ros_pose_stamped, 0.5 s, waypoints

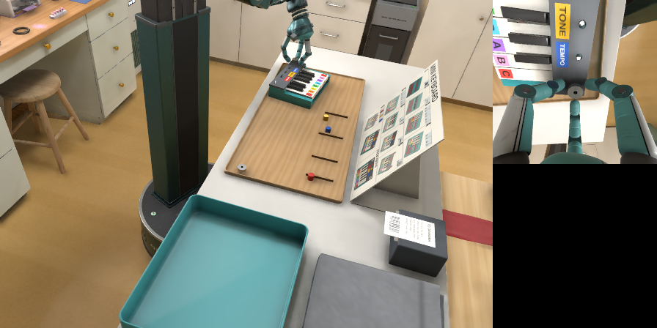R 131 386 856, 0 0 -100, -98 18 0, 39, tips 0 -28 153, 24 14 153, -24 14 152. Base. Camera 932 -874 1575, -47 59 -65, 74 66 7
pose: {position: {x: 0.1308, y: 0.3857, z: 0.8556}, orientation: {x: 0.642, y: -0.767, z: 0.000, w: 0.003}}
gripper: {position: 0.0385}
thumb: {thumb_x: 0.0000, thumb_y: -0.0276, thumb_z: 0.1526}
index: {index_x: 0.0240, index_y: 0.0139, index_z: 0.1528}
middle: {middle_x: -0.0237, middle_y: 0.0137, middle_z: 0.1523}
base: {forward: 0.0000, left: 0.0000, turn_left: 0.000}

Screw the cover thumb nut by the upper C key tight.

pose: {position: {x: 0.1308, y: 0.3849, z: 0.8549}, orientation: {x: 0.944, y: -0.329, z: 0.000, w: -0.003}}
thumb: {thumb_x: 0.0000, thumb_y: -0.0273, thumb_z: 0.1526}
index: {index_x: 0.0232, index_y: 0.0139, index_z: 0.1520}
middle: {middle_x: -0.0242, middle_y: 0.0135, middle_z: 0.1524}
